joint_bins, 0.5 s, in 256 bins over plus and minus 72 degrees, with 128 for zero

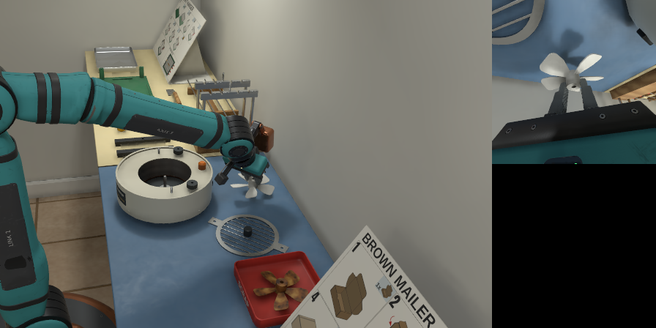R joints -29 -7 120 27 40 -48, 560 349 72, 27 48 -83, -87 49 0, 24. Camera 504 -803 837, 2 85 -53, 100 2 8

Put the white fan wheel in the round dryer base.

109 110 132 85 132 205 34
